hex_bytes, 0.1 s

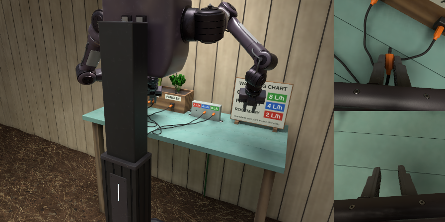R 407 374 1066, 16 85 50, 95 0 -30, 28. L -73 466 1438, 1 85 53, 100 1 -4, 14. Base. Camera 1394, 1 35 94, 100 -3 0

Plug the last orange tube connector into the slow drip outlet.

7FF805802800800800BE27CA92E7EC7BC803872FF0800800800
